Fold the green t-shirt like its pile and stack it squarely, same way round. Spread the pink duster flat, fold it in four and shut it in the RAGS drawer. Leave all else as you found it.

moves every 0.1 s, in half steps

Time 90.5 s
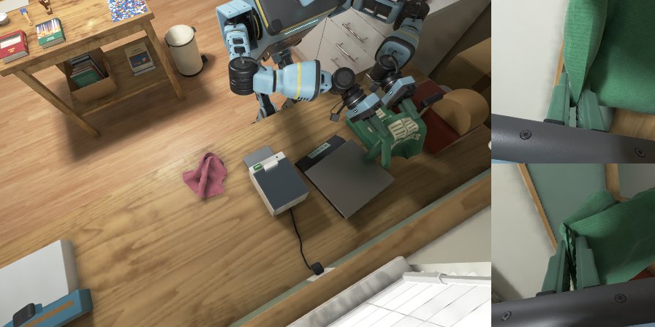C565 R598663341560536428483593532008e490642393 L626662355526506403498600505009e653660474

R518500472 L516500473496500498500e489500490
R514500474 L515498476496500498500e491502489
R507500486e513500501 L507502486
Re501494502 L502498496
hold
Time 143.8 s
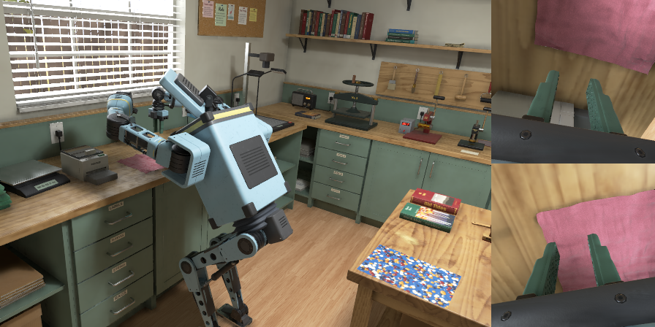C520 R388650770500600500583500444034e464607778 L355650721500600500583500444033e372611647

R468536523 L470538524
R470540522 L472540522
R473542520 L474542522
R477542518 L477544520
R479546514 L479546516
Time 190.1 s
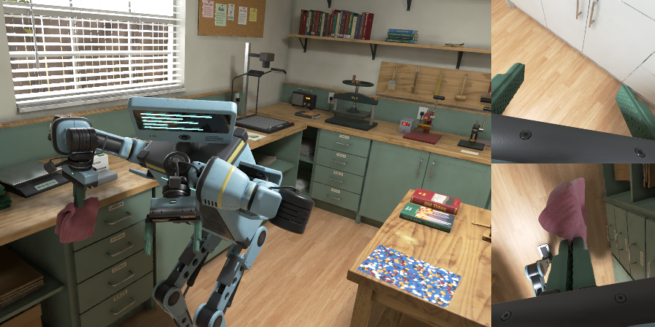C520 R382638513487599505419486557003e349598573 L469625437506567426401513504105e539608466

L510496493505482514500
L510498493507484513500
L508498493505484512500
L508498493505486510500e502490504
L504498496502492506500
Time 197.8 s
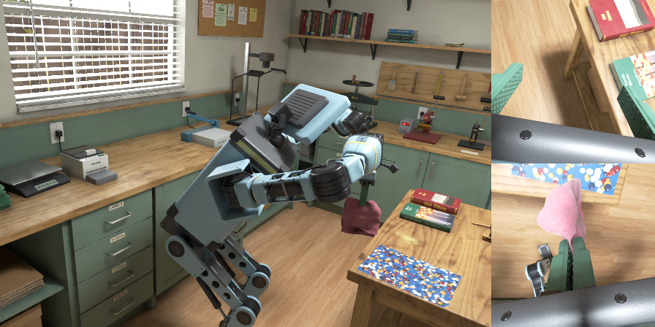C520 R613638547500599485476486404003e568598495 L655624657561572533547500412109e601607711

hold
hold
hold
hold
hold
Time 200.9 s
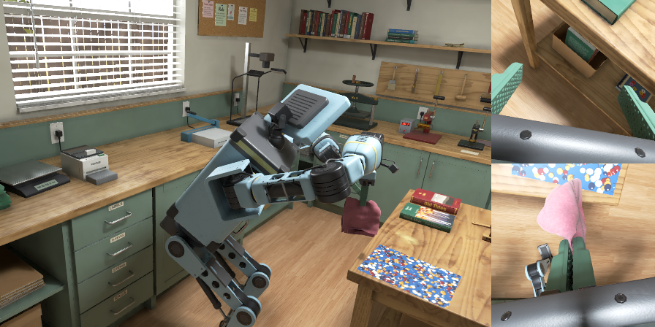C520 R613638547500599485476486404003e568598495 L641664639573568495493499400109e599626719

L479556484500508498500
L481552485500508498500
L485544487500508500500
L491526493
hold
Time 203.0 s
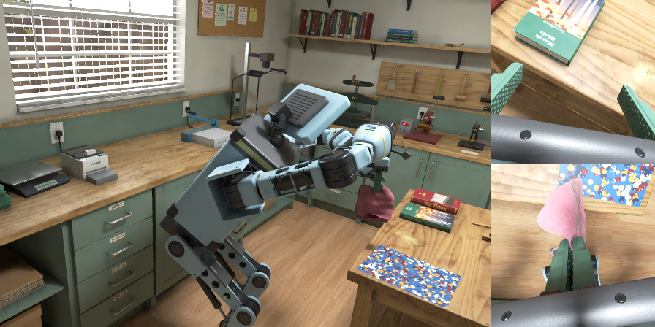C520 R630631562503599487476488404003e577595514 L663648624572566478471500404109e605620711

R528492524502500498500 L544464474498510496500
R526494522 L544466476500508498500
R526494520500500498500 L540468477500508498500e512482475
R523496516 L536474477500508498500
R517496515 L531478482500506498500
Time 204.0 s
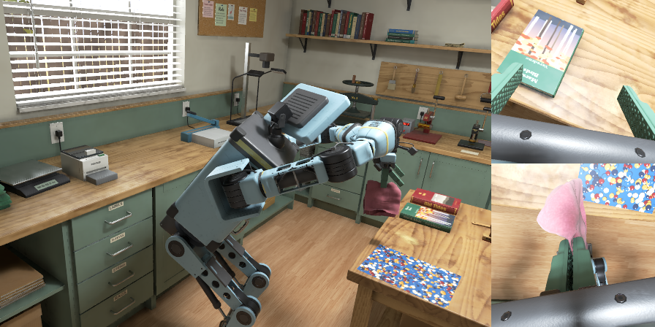C520 R637629568504599488475489404003e581594525 L676638617572564472463500407109e609616703

hold
hold
hold
hold
Le506522500
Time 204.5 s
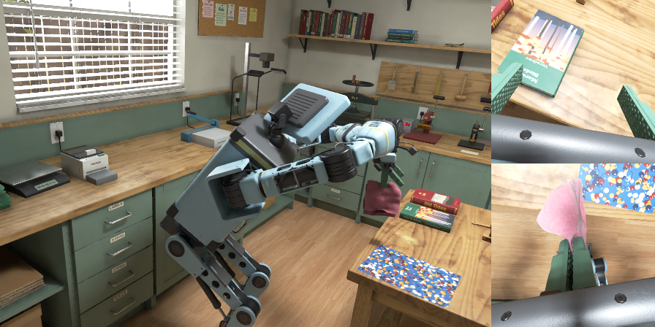C520 R637629568504599488475489404003e581594525 L676638617572564472463500407109e609616703

L500500498e510544493
Le511554491
Le511556487
Le509556487
Le509556481
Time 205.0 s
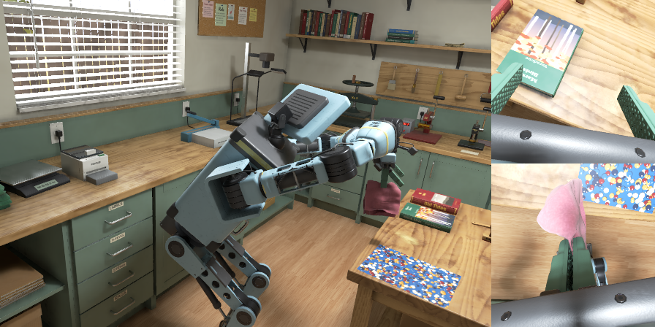C520 R637629568504599488475489404003e581595525 L676638617571564472463500407109e612630700

Le508556477
Le506556475
L500500498e506556471
L500498498500500498500e504556470
Le503558464
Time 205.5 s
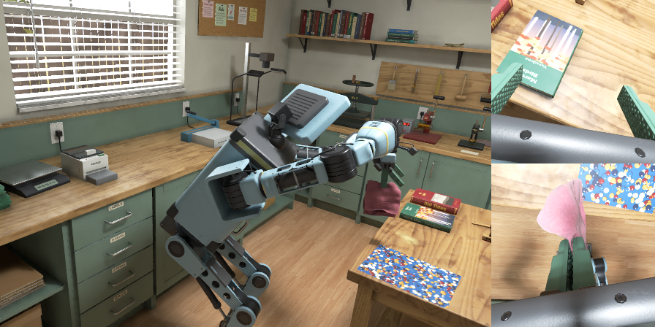C520 R637629568504599488475489404003e581595525 L676638617572564472463500407109e613645693

Le501556458
L502500498500500500500e500552452
L502498500e498552450
R500502500 L500500500e496550446
Le493546442
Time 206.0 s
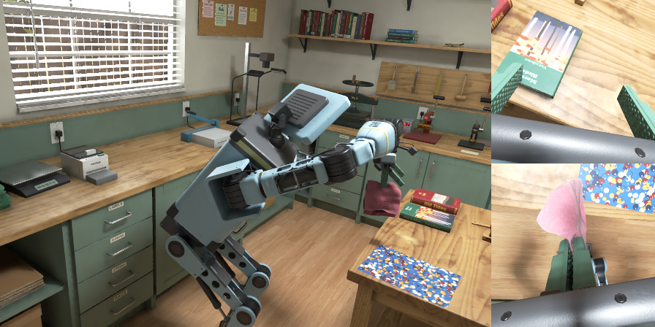C520 R637629568504599488475489404003e581595525 L676638617571564472463500407109e613659680

Le493542440
Le491538439
L500498500e489534435
L500498500e490522451
Le496510480
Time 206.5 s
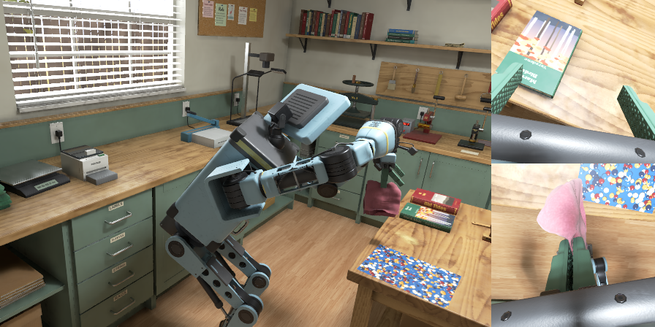C520 R637629568504599488475489404003e581594525 L676638617571564472463500407109e611669664

hold
hold
hold
hold
B500501499
B501504498
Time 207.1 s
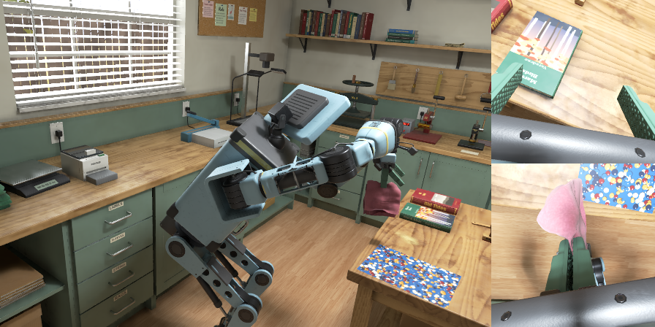C520 R637629568504599488475489404003e581595525 L676638617571564472463500407109e611669664

B502507497
B502511495
B502514493
B503517491
B504519490
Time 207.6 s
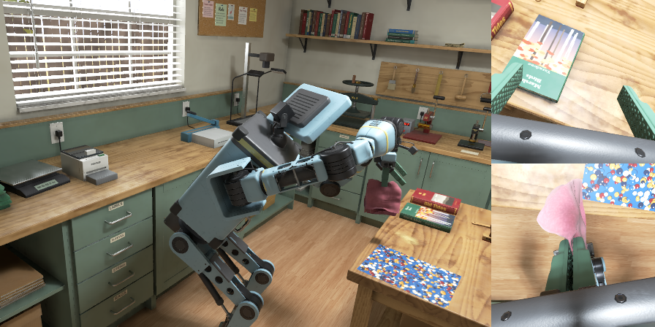C520 R639629572504599488473489404003e581595529 L679638619571564470461500408109e615669667

B504522489
B505525488
B505527487
B506529486
B506532485
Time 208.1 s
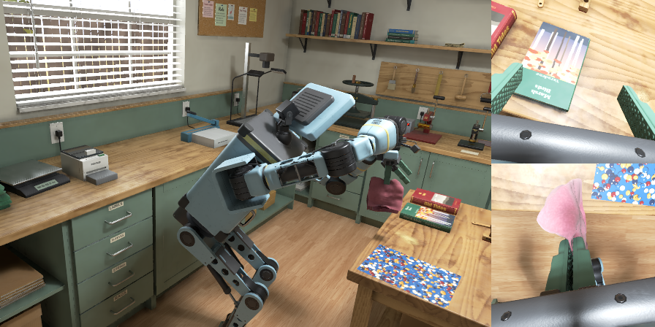C520 R644629578503599488468489406003e584595538 L686638624569564467456500410109e624669674

B507533484
B507535482
B507536482
B507537482
B508538481
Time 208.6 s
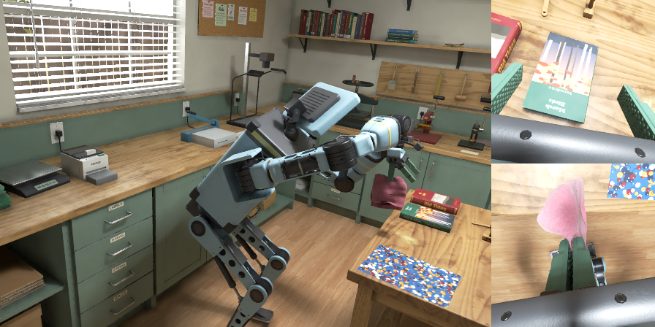C520 R650629587502599487462489408003e588595551 L695638629567564462450500413109e636669684

B508539481
B508539481
B508539481
B508539480
B507538481
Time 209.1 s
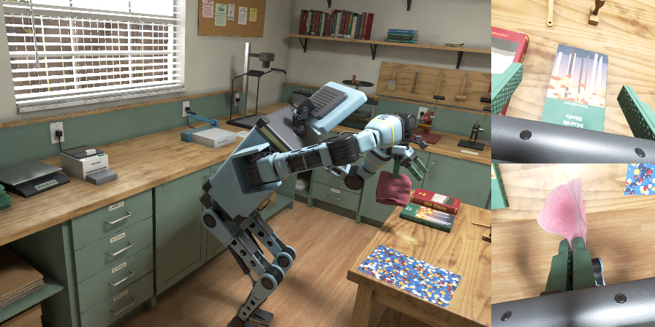C520 R658629595501599487455489411003e593595564 L706638634564564457444500417109e652669693

B507537482
B507536482
B507534483
B507532484
B506531485
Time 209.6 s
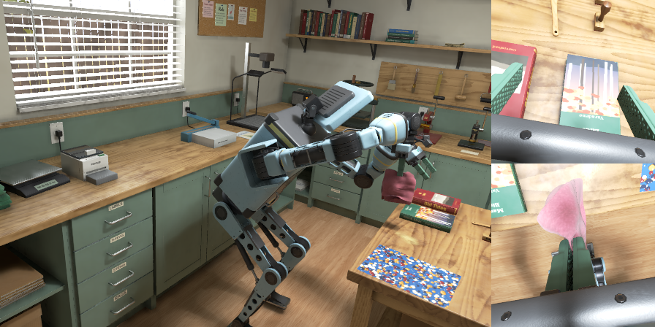C520 R666629602500599487450489414003e599595575 L716638638561564453439500421109e666669701

B506530485
B505528486
B505525488
B504521490
B504519490
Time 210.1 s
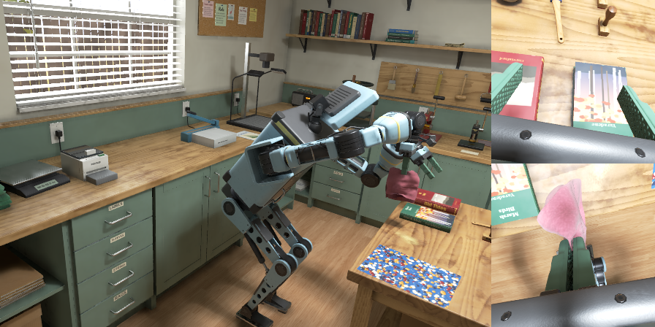C520 R671629607500599487446489417003e603595584 L724638641558564450435500424109e677669706

B503516492
B503513494
B502510495
B501507496
B500504498
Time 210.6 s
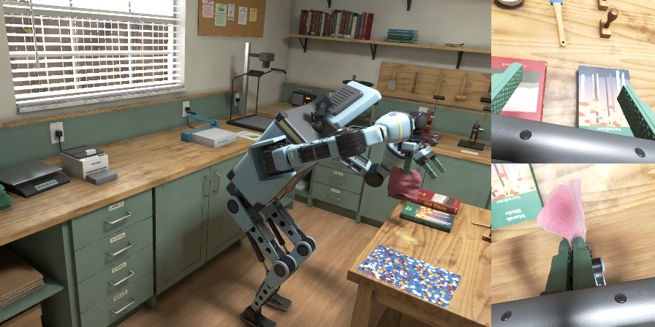C520 R674629609499599487444489418003e606595588 L727638641557564449433500425109e682669708

hold
B500502500
B501504500
B501506500
B500508500
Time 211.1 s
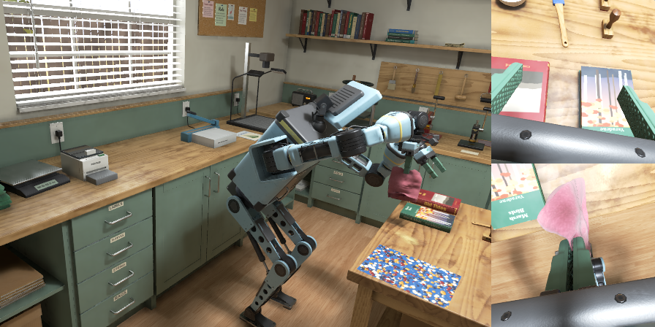C520 R675629611499599487444489418003e607595589 L728638643557564449433500425109e683669709

B500510500
B500512500
B500514500
B501516500
B501518500
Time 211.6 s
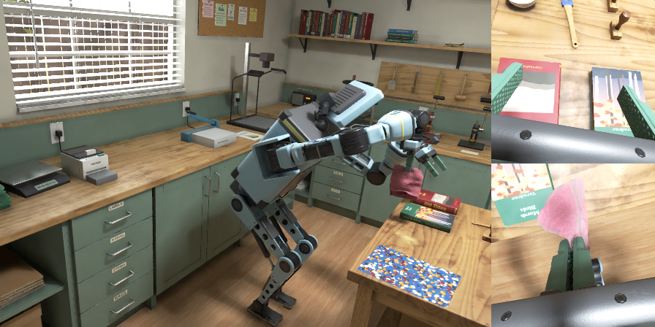C520 R679629617500599487444489418003e611595595 L732638649557564449433500425109e687669715

B501519499
B500521499
B500523500
B501524500
B501526500
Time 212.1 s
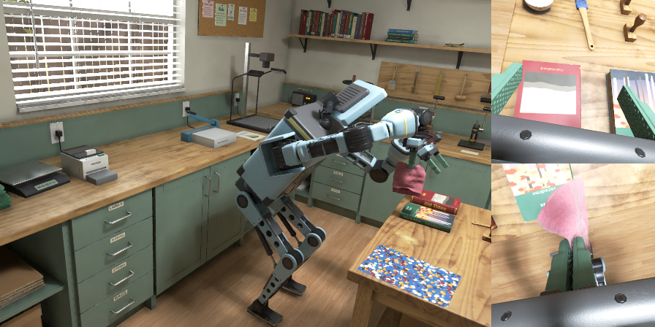C520 R686629627500599487444489418003e618595604 L739638659557564449433500426109e694669724

B501528500
B501529500
B501530500
B501532500
B501534499
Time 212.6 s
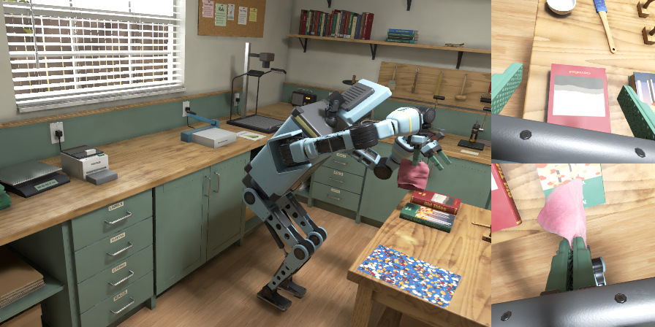C520 R696629640500599487444489418003e627595618 L749638672557564449433500426109e703669737

B501534499
B501535500
B501536500
B501537500
B501538500
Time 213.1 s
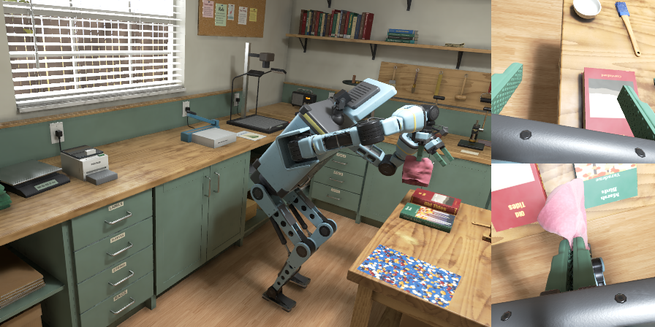C520 R708629656499599487444489418003e638595633 L761638688557564449433500426109e715669753

B501539500
B501539499
B501539499
B501540500
B501540500
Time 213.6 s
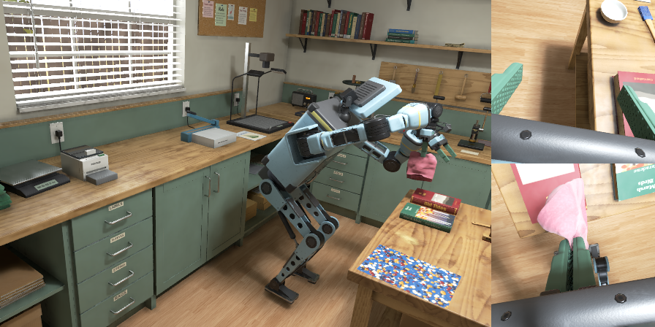C520 R720629673500599487444489418003e651595651 L773638706557564449433500426109e728669770

B501540500
B501540500
B501541500
B501540499
B501540499
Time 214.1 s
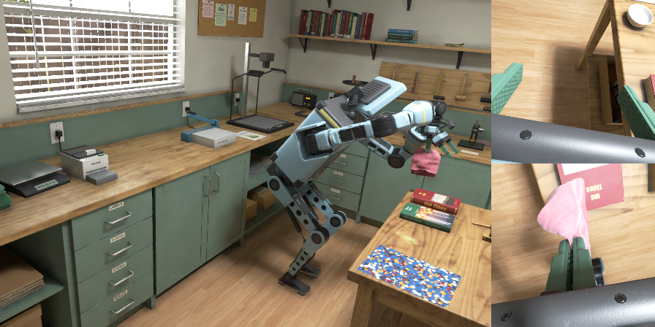C520 R733629692499599487444489418003e664595669 L786638723557564449433500426109e741669788

B501539500
B501539500
B502538500
B502538499
B501537500
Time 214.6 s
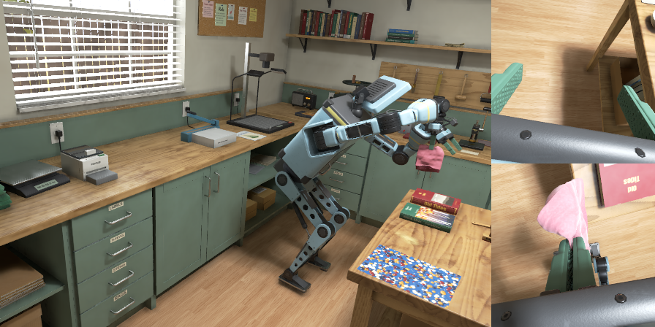C520 R746629708499599487443489418003e676595686 L799638740557564449433500426109e753669805

B501536500
B501535500
B501534499
B501533499
B501532500
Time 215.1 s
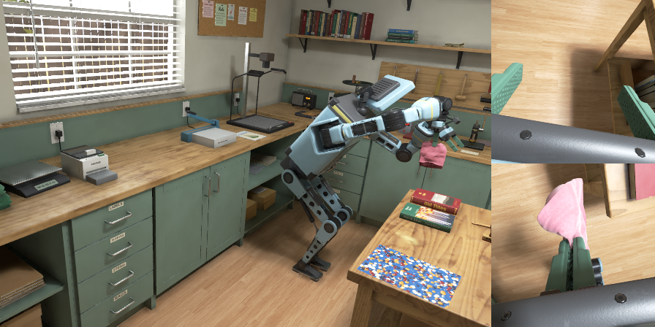C520 R757629723499599487443489418003e688595701 L810638755557564448433500426109e765669821

B500530500
B500528500
B501527500
B501526500
B501525500
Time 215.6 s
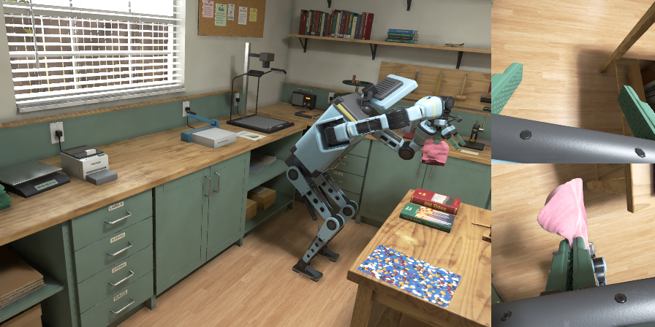C520 R766629736499599487443489418003e697595714 L819638768557564448433500426109e774669833

B501523500
B501521500
B500519499
B500517499
B500515500
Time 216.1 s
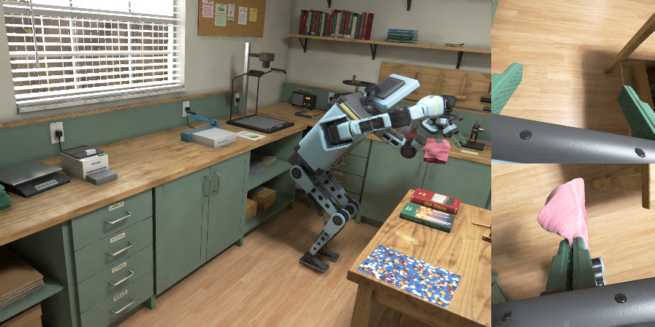C520 R772629744499599487443489418003e703595723 L825638776557564448433500426109e780669842

B501514500
B501512500
B500509500
B500507500
B500505500
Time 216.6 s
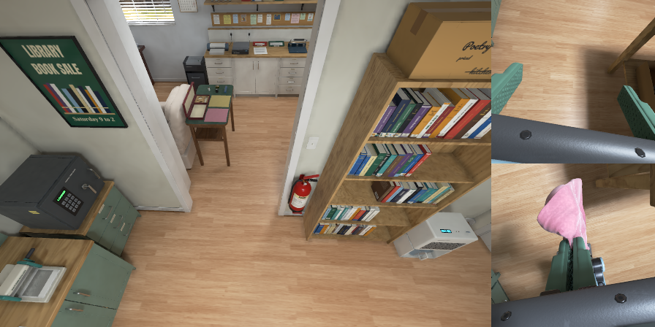C549 R377796007511599506599489493003e430762000 L322806037515564575598500480109e288837000

B500504500
hold
B503503500
B508507500
B515514500
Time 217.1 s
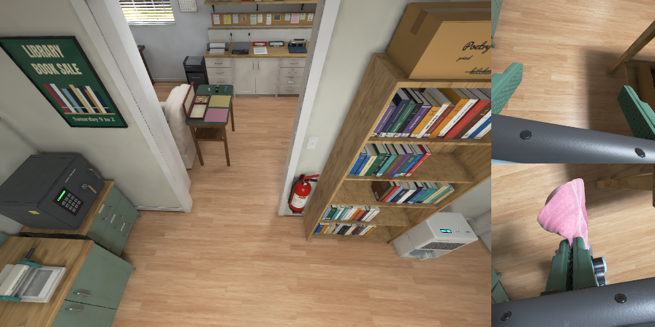C549 R375796009511599506599489493003e427762000 L320806039515564575598500480109e286837000

R496502504500500500500 B521520500
B526524500
B530528500
B533531501
B535534501
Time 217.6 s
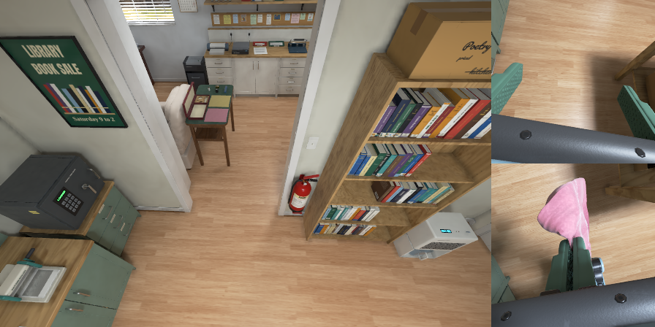C549 R360797026511599506599489493003e415762000 L306806056515564575598500480109e273837000

B536535500
B537535500
B537534500
B535533500
B531530500
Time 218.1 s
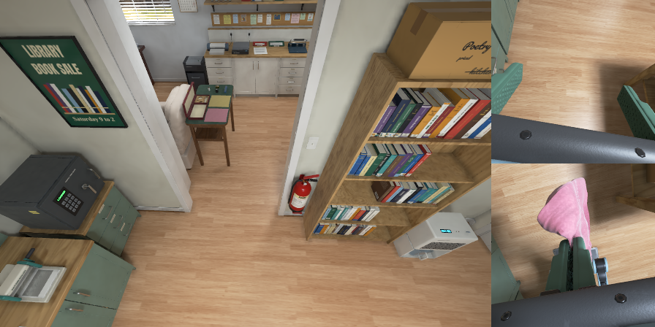C549 R343797048511599506599489493003e397762000 L288806077515564575598500480109e255837003

B527526500
B523521500
B517516500
B511511500
B505505500
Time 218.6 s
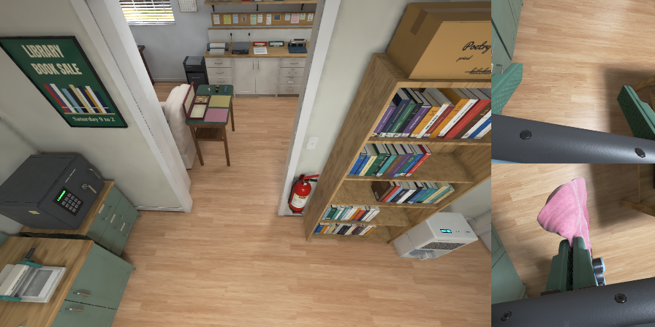C549 R334797058511599506599489493003e387762009 L279806087515564575598500480109e245837015

hold
hold
hold
hold
hold
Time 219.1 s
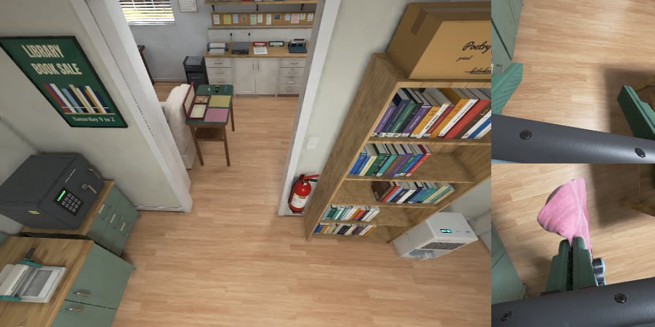C549 R334797058511599506599489493003e387762010 L280806087515564575598500480109e245837015

hold
hold
hold
hold
hold
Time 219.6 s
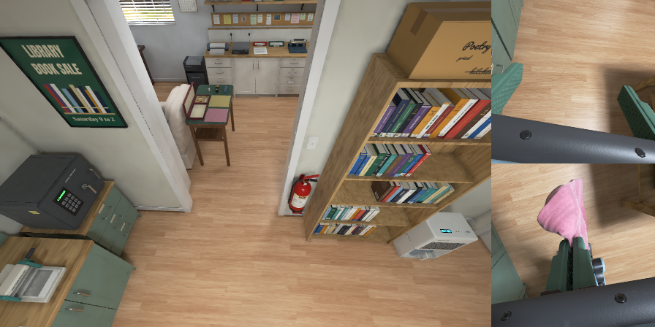C549 R334797058511599506599489493003e387762010 L280806087515564575598500480109e245837015

hold
hold
hold
hold
hold
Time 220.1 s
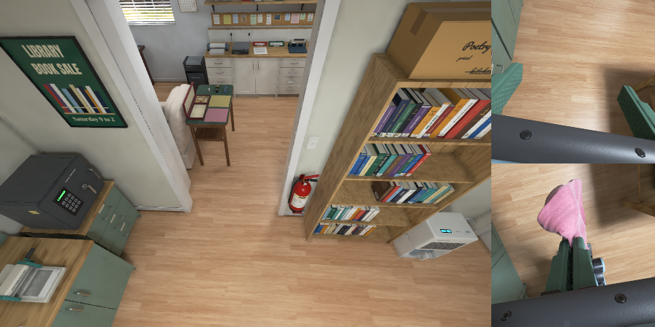C549 R334797058511599506599489493003e387762010 L280806087515564575598500480109e245837015

hold
hold
hold
hold
B501500500
